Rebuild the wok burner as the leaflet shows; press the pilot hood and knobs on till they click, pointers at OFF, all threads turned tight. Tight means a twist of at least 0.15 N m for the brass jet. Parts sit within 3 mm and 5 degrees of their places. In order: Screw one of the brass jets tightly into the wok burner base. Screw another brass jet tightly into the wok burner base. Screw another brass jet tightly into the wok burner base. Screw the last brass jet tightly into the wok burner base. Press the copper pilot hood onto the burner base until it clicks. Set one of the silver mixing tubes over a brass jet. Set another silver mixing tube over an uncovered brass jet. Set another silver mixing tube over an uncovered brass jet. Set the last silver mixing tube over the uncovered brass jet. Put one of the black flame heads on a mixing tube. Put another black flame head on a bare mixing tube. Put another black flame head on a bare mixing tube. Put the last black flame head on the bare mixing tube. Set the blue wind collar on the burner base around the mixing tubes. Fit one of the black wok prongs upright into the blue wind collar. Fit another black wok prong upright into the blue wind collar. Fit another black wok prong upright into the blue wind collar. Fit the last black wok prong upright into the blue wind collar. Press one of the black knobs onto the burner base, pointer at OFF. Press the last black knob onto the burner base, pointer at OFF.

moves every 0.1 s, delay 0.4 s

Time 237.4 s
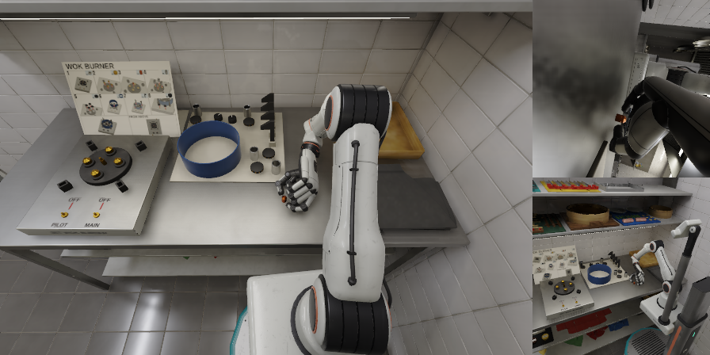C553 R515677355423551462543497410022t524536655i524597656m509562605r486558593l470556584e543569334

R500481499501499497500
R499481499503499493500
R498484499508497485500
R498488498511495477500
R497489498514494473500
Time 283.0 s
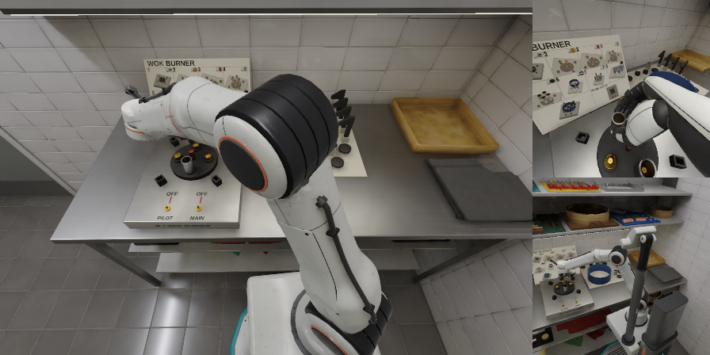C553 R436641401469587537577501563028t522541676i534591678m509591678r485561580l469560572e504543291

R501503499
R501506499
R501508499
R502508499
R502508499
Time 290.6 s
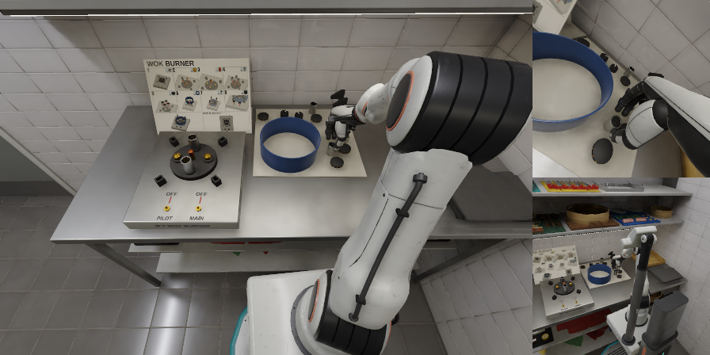C553 R567661412500600499490501600040t521536677i533597678m509597678r486557593l469556584e549539298

Rt500503499i500498499m500498499l501500500
Rt501509497i499496498m499495497r500500497l501500498
Rt501513496i499494498m499493497r500500496l501501496
Rt501511497i499495498m500495498r500500496
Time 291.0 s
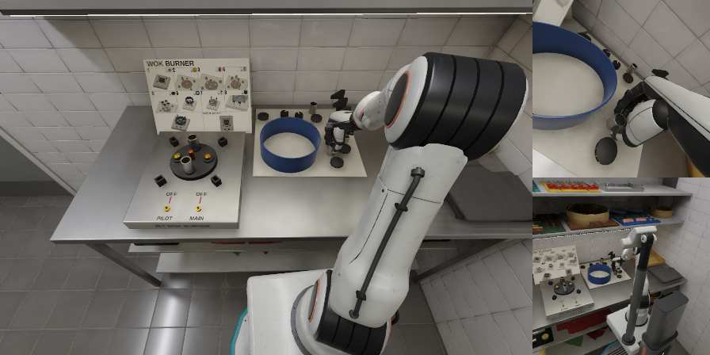C553 R567666412500600499490501600030t521540677i534591679m509592679r486557593l469556584e550541300

Ri499495499r500500496l501501496
Rr500501496l501501497
Rr500501496l501501497
R500498500t501511497i499494498m500495498r500501496l500501497
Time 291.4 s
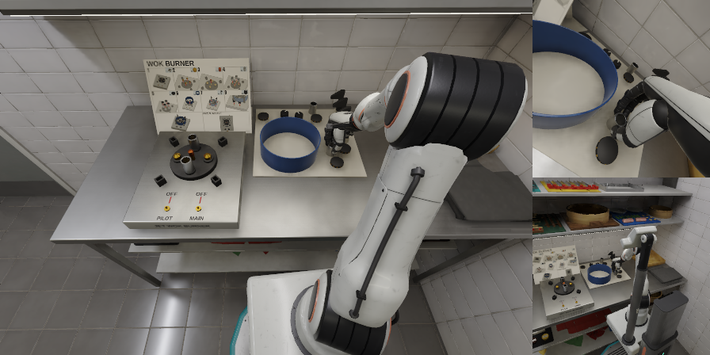C553 R567666412500600499490501600027t521542676i534590678m508591677r486557590l470556581e550541301

R499492500r500501496l500501497
R499484499m500494498r500501496l500501497
R498470498t501513497i499494498r500501497l500501497
R494459498i499493498r499502498
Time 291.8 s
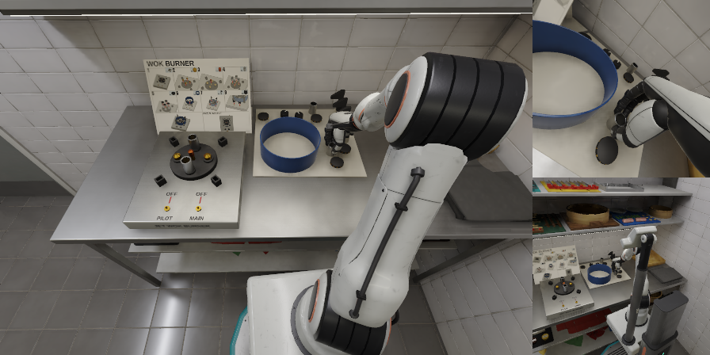C553 R567666412500600499490501600028t522542676i533590678m509591678r486558585l470558577e550541301

R485450497t501514496m499493498r499502498
R475448494
R463454492
R452463490t501514497
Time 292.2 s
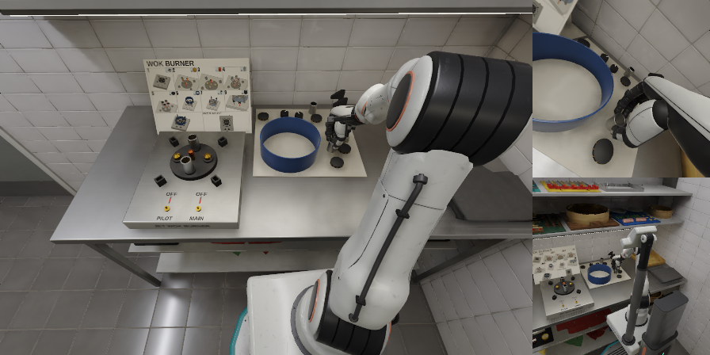C553 R566658412500600499490501600027t522542676i533590678m509591677r486559581l469559573e549539297

R444476488
R440487487
R438495487
R437498487
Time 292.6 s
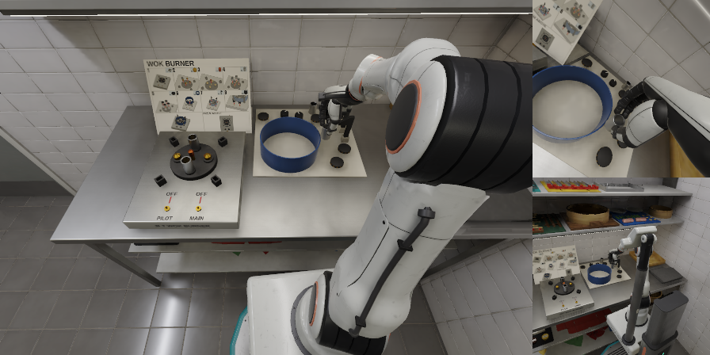C553 R554638409500600500491500600027t522542676i534590678m508590678r485561580l469559572e543534285

R437499487
R438500487
R438499487
R438499487
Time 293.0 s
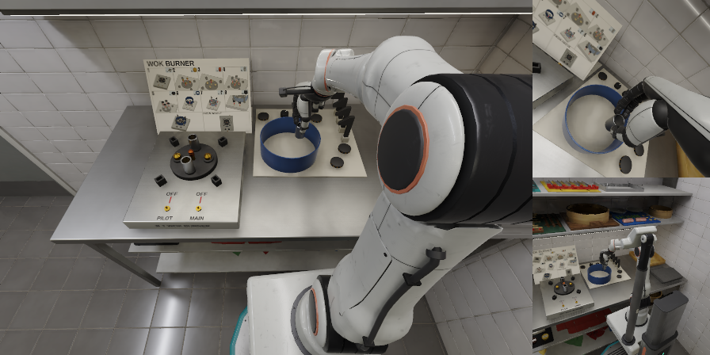C553 R528633404501600499491501600027t521542676i534590678m508590678r485561580l469559572e538532276

R438499487
R438500487
R439500486
R439500487
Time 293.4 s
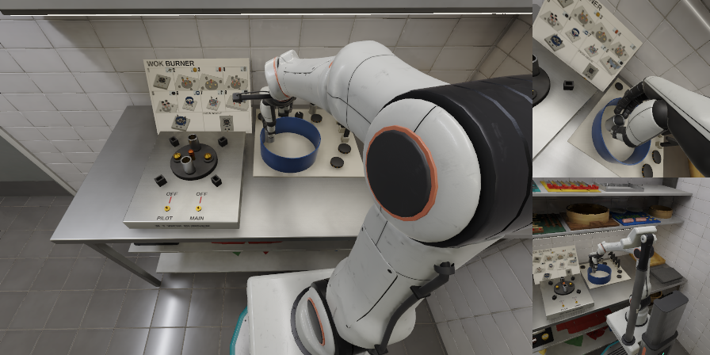C553 R501633399501600499491501600027t521542676i534590678m508590678r485561580l469559572e535532274

R439499487
R441501487
R454505490
R469510493
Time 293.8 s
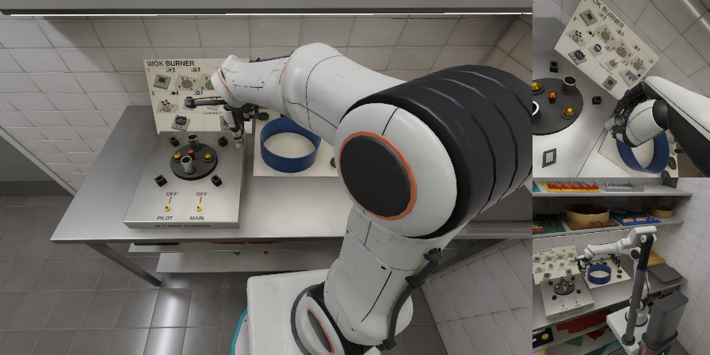C553 R475634393501600499491501600027t521542676i534590678m508590678r485561580l469559572e530532277

R486513496
R497512498
R502507500
R502502500
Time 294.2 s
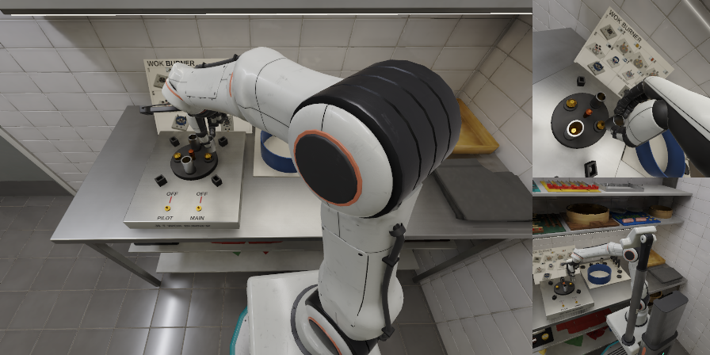C553 R452636389502600499491501600027t521542676i534590678m508590678r485561580l469559572e522535282

hold
hold
R502498499
Rt500514496
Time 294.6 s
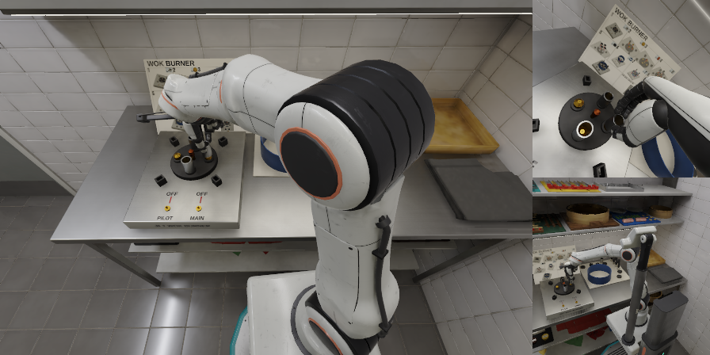C553 R449640389501600499491501600027t521542676i534590678m508590678r485561580l469559572e519536284

R502499499
R502500499
R502503500499500501500
R502506500
R502508499500500500500
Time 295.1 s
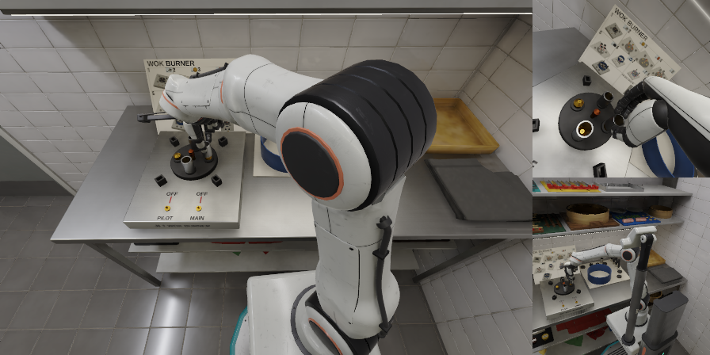C553 R449640389500600499491501600027t521542676i534590678m508590678r485561580l469559572e519536284

R501509498
R501509499
R501509499
R502508499
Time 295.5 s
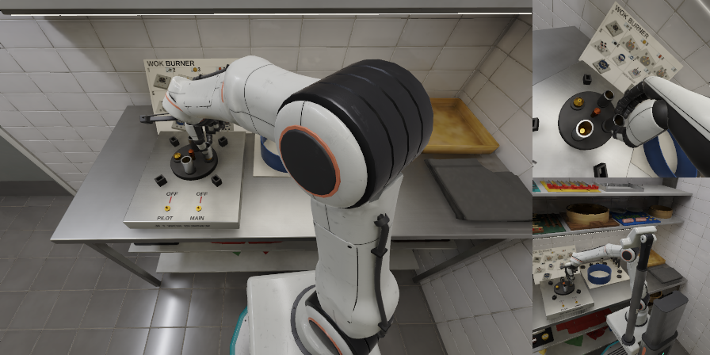C553 R450643389500600498491502600027t521542676i534590678m508591678r485561580l469559572e519536285

hold
hold
hold
R502500499
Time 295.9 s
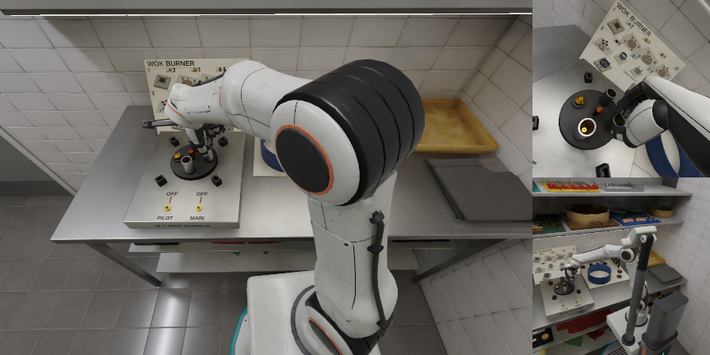C553 R449646389500600499490501600027t521542676i533589677m508590677r485561580l469559572e518536286

R502495499
R502491499
R502486499
R501486499
R501488499
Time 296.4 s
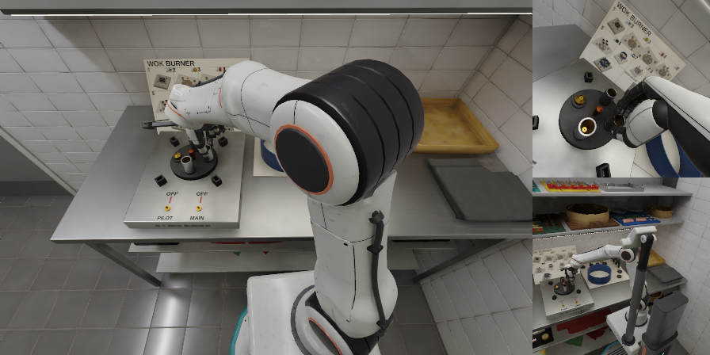C553 R450646389500600498490502600027t521542676i534590678m508590678r485561580l469559572e518536286

R501492500
hold
hold
hold
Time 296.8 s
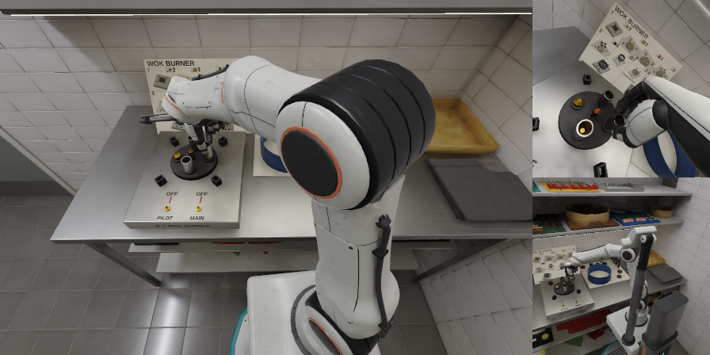C553 R450641388500600498491502600027t521542676i534590678m508590678r485561580l469559572e519536284

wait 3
R502498499
hold
R502499499
hold
hold
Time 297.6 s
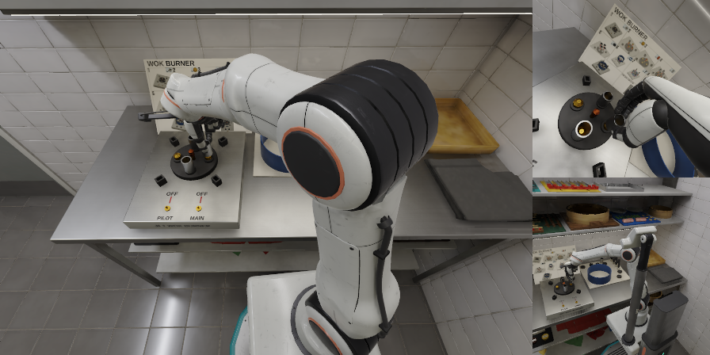C553 R450640389500600498491502600027t521542676i534590678m508590678r485561580l469559572e520536284

R500500499
R499502499501500500500
R499505500
R501507500
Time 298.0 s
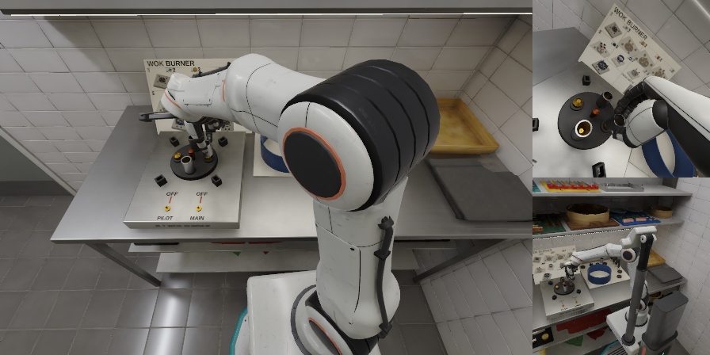C553 R450640389500600498490502600027t521542676i534590678m508590678r485561580l469559572e520536284

R502509499
R502509499
R501512498t503513497i498492498m501493497
R501509499
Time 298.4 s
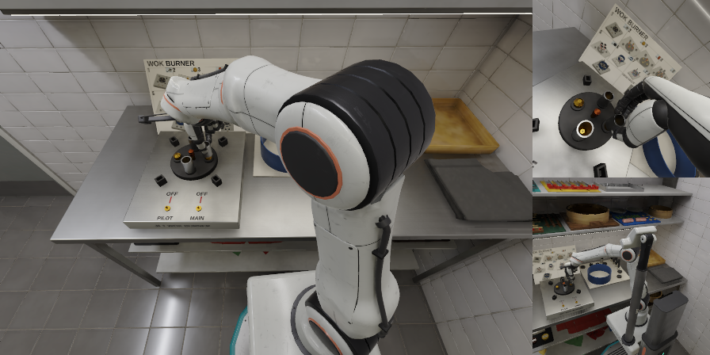C553 R449642389500600499490501600027t521542676i534590678m508590678r485561580l469559572e519536284

R502505499
hold
hold
R502500499m500495499
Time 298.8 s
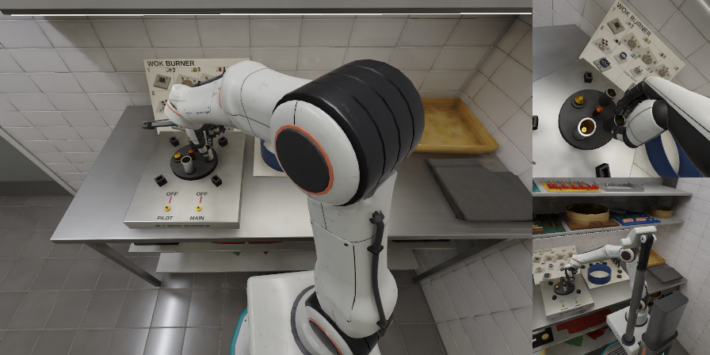C553 R449646389500600499491501600027t521542676i533589678m509590677r485561580l469559572e518536286

R502495499
R501491499
R501486499
R501485499
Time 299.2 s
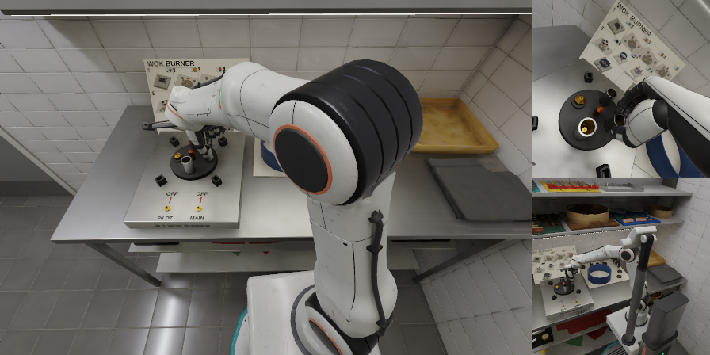C553 R449646389500600499490501600027t521541676i533589678m509590677r485561580l469559572e518536286

R501488500
R501493500
hold
hold
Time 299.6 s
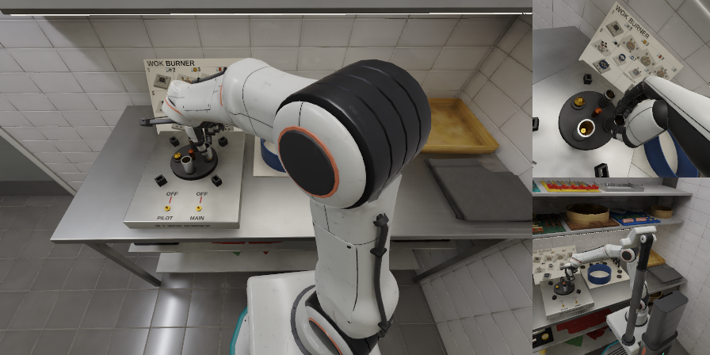C553 R450642389500600499490501600027t522542676i533590678m510590678r485561580l469559572e519536285

R501501499
R501504499
R501507499
R502507499
R502508499
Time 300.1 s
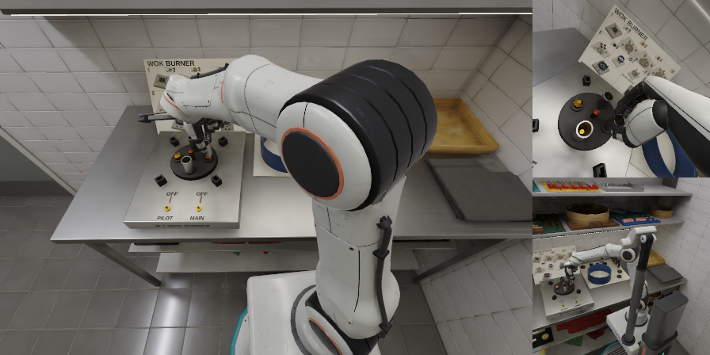C553 R450640389500600499490501600027t522542676i533590678m510590678r485561580l469559572e519536284

R501508499500501500500
R501507499
R501505499
R502504499t500515496i499493498
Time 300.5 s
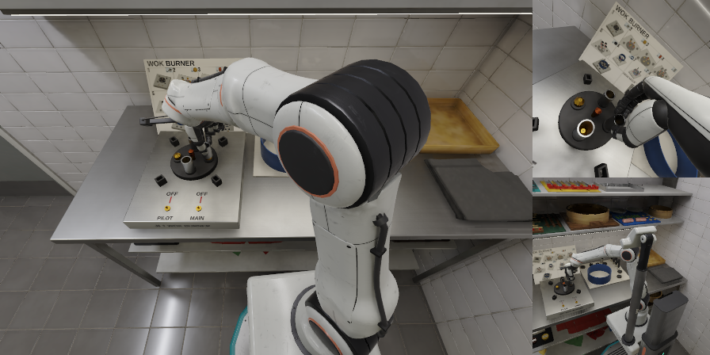C553 R450643389500600499490501600027t522542676i533590678m510590678r485561580l469559572e519536285

hold
hold
R502499500
R502495500
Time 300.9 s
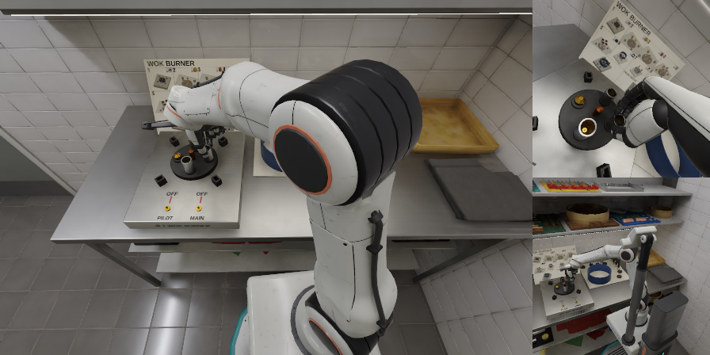C553 R450646389500600499491501600027t522541676i533590678m510590678r485561580l469559572e518536286

R502490499
R501485499
R501485499
R500489499
hold
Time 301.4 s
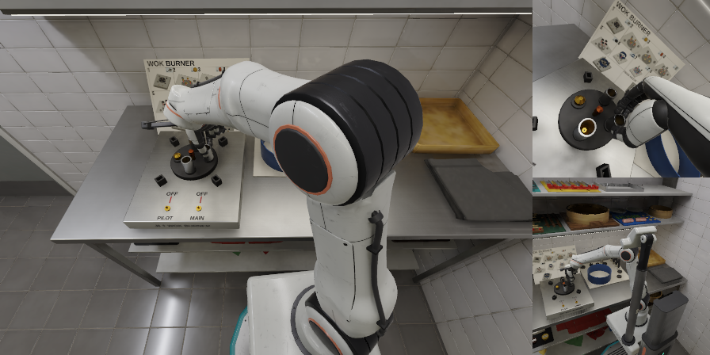C553 R450646389500600499491501600027t521542676i533590678m510590678r485561580l469559572e518536286

hold
R501498500
hold
Rt502514496m499493497
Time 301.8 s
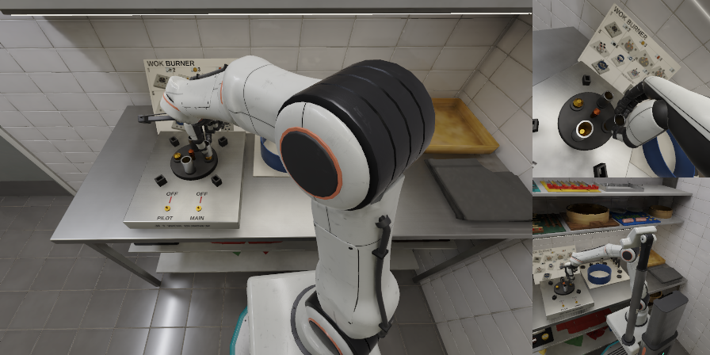C553 R450641389500600499491501600027t521542676i533590678m510590678r485561580l469559572e519536284

R502500499500499500500
R502502500
R501504500
R501507499
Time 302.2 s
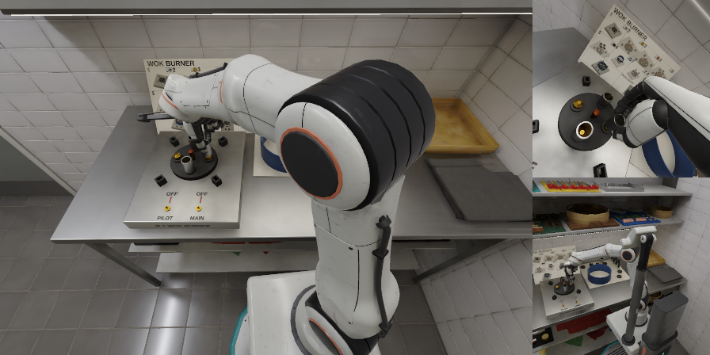C553 R449640389500600499491501600027t521542676i533590678m510590678r485561580l469559572e519536284

R501509499
R501510499
R501509499
R502508499
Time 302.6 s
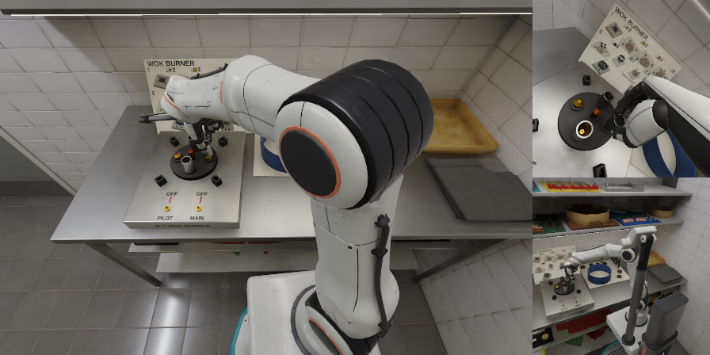C553 R450642389500600499490501600027t521542676i533590678m509590678r485561580l469559572e519536285

hold
hold
R501501499t501511498i499495499m500496499
R501499499t500504500i500498500m500499500
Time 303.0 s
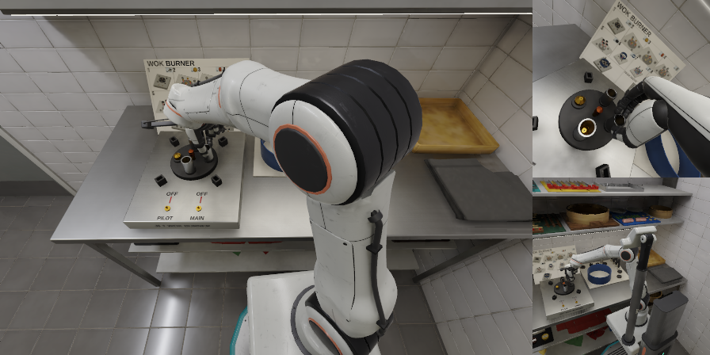C553 R449646389500600499490501600027t521541676i533589678m509590677r485561580l469559572e518537286

Rt500499500i500501500m500501500
Rt500499500
Rt500498500i500502500m500502500
Rt500498500i500502500m500502500
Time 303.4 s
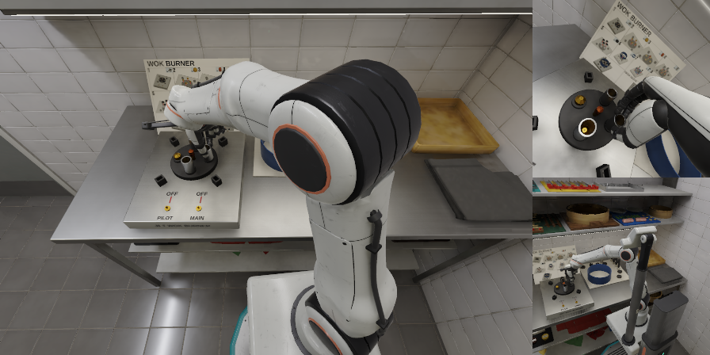C553 R449646389500600499490501600027t521541676i533589678m509590677r485561580l469559572e518537286

Rt500494500i500507500m500507500r500499502l500499502
Rt500496500r501496504l500500504
Ri500505500m500505500r500498508l501497507
R502495500t501498500i500504500m500503500r500499506l501499504
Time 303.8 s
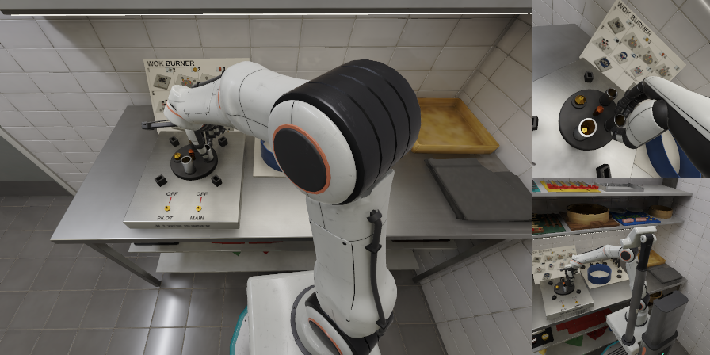C553 R449646389500600499491501600032t521539677i533591678m509592678r485561580l469559572e518537286

R502489500t501496500i500505500m500505500r500500504l501498506
R505483503r500500503l501498504
R511478508500498499500t500497500r500500503l501498504
R521481516500497498500r500500503l500500502
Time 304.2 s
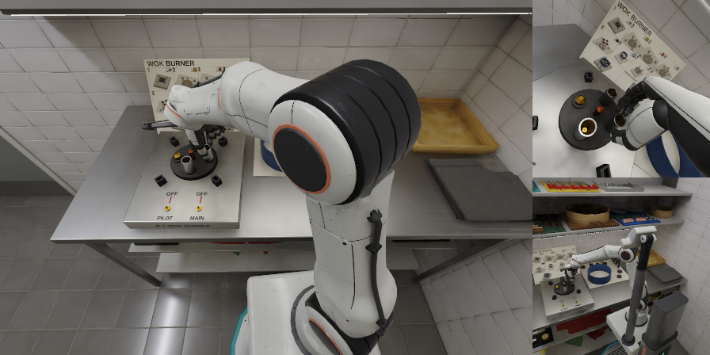C553 R449646389500600499490501600043t521534676i533598678m509599678r486557586l469557578e518537286

R534490528501495497500r500500503l500500502
R544500536501494496500r500500503
R547503539501493496500
R548504539501493496500
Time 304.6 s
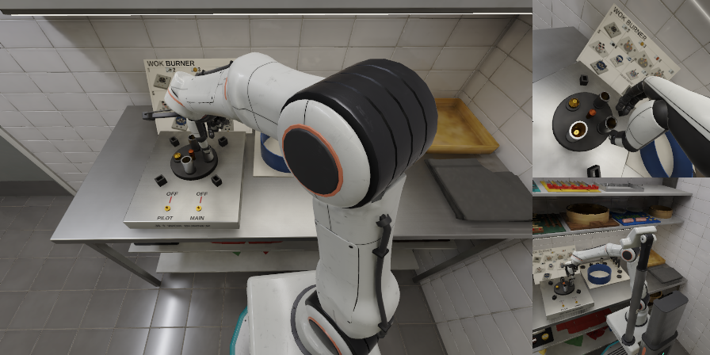C553 R453639392501600499488501599052t521530676i533603678m509603678r486557591l470555583e520536285

R548505538501493496500
R548505539502494496500
R548505539503494496500
R548505538503493496500
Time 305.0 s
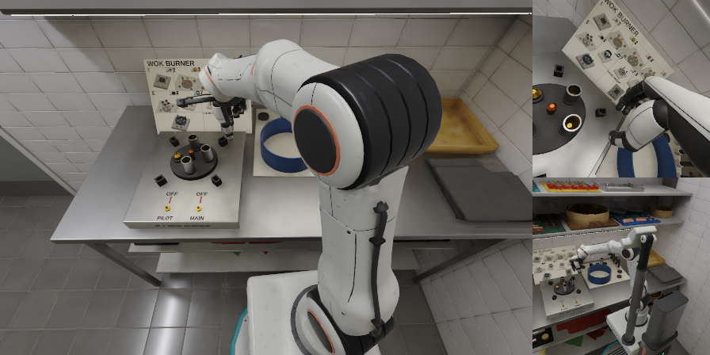C553 R471639407507600500479502598052t521530676i533603678m509603678r486557594l469555585e523537289

R548505538503493496500
R548505538503493496500
R548505539503493496500
R548505539503494496500
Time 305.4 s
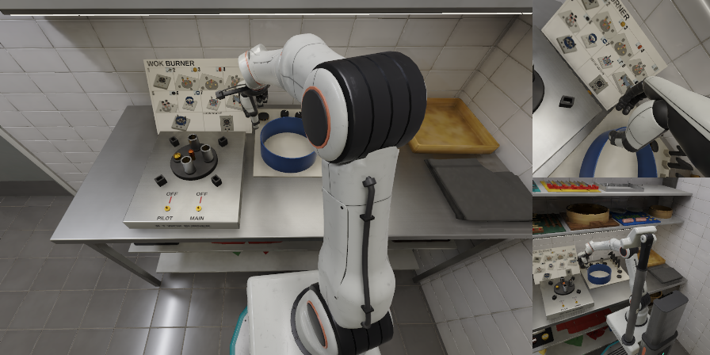C553 R492641425513599502469502595052t521530676i533603678m509603678r486557594l470555585e526540299

R547505538503494496500
R547505538503493496500
R548505539504493496500
R546506537504493497500
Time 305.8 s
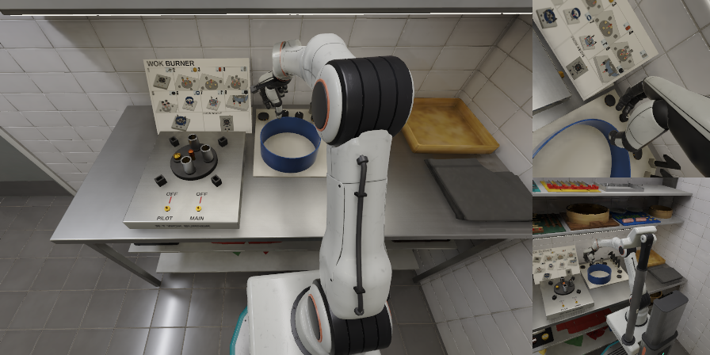C553 R512644442518598506459502591052t521530676i533603678m509603678r486557594l470555585e531546311

R545505536503493497500
R543505534503494497500
R539505531504495497500
R532509526504495497500
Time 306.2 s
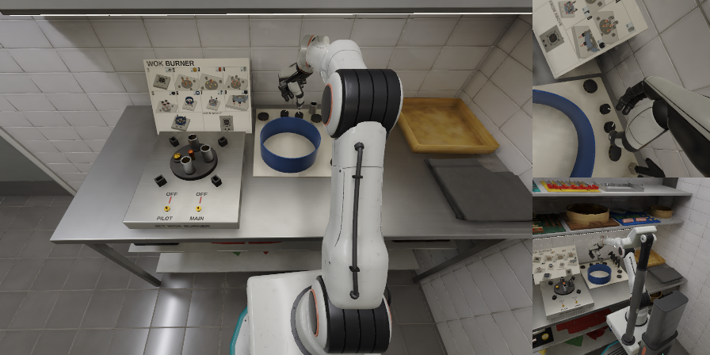C553 R533646459523597512449501586052t521530676i533603678m509603678r486557594l470555585e537556324

R524517520503496498500
R515522513502498499500
R507519506
R501511501
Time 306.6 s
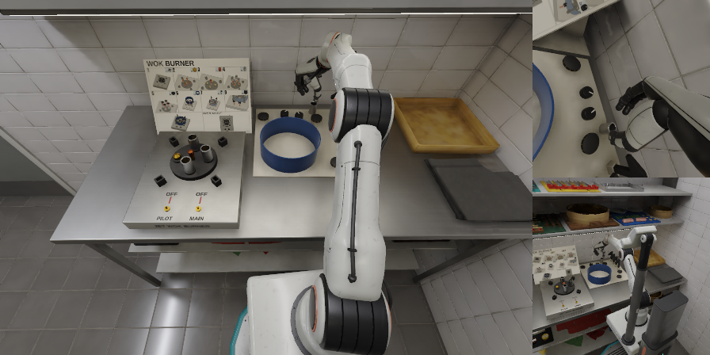C553 R551649474525595517442501581052t521530676i533603678m509603678r486557594l470555585e546571336

R499505499
hold
hold
hold
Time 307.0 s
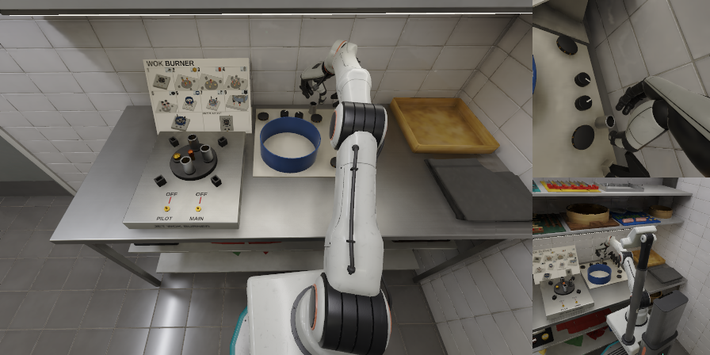C553 R557657479526595519439501579052t521530676i533603678m509603678r486557594l470555585e549583342

hold
hold
R499499498
hold
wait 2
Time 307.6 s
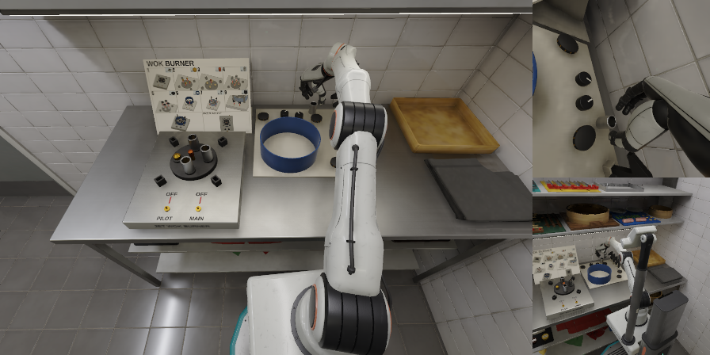C553 R556658480526594520439500579052t521530676i533603678m509603678r486557594l470555585e549583342

R500505499t500505500i501496500m500496500
R500510499
R500514498i500496500m500496500
R500514499t500504500i500496500m500496500
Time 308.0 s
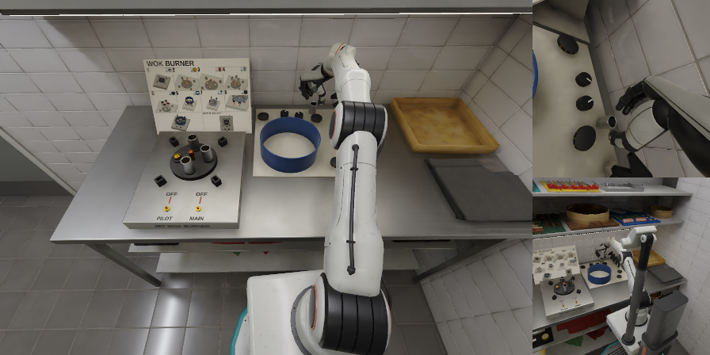C553 R556658479526594520439500579052t521530676i533603678m509603678r486557594l470555585e549582341

R501513499i500496500m500496500
R501511499t500504500i500496500m500496500
R500506499t500504500i500496500m500496500
Rt500504500i500496500m500496500
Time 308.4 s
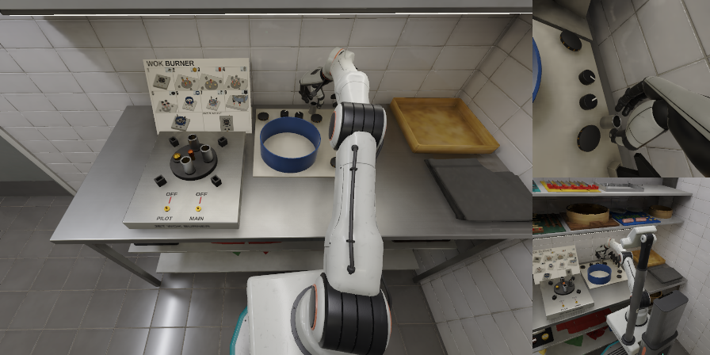C553 R556663479526594520439500579043t522535676i534598678m509599678r486557594l470555585e549583342

Rt500504500i500496500m500496500
Rt500499500i500495500m500496500
Rt500501500i499500500m500501500
Rt500507498i499498499m500499499r500500499l501500499
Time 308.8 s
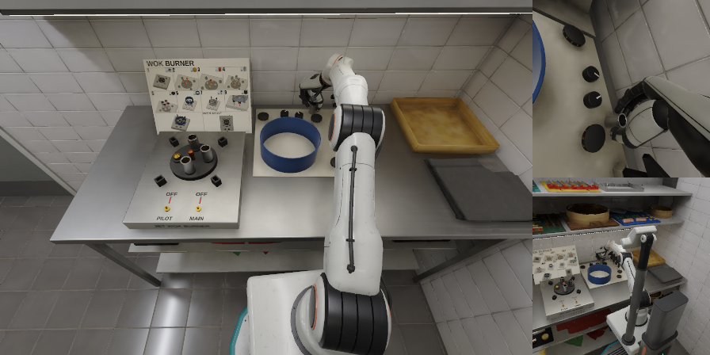C553 R556667479526594520439500579033t522539677i534593678m509593678r486557594l470555585e549585343

Rt501514497i499497499m500496498r500500496l501501496
Rt501516496i499493498m500493498
R500497499r500500496l501501496
R500491498i499492498r500500496l501501496
R499483498r500500496
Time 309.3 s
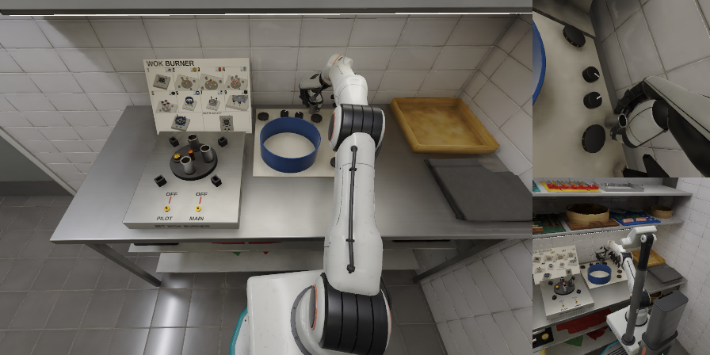C553 R556667479526594520439500579030t521540677i533591678m509592678r486557594l470555585e549585343

R495470496r500501496l500501497
R489461491r500501496l500501497
R476459483
R464466475r499501496l500501497
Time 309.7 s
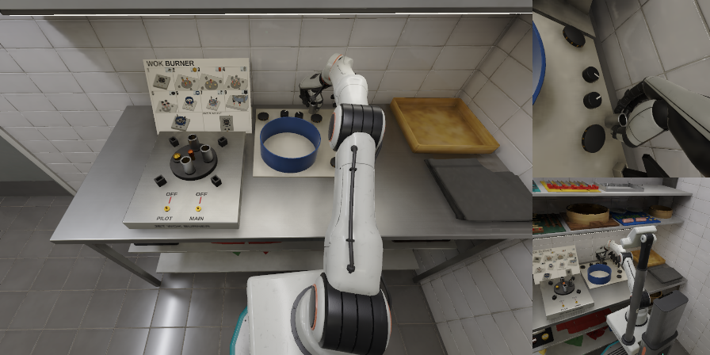C553 R556666479526594520439500579028t522542676i533591678m509591678r486557588l470557579e549584342

R454477469
R450484465
R447489463m499493497r500502498l500501499
R446488463
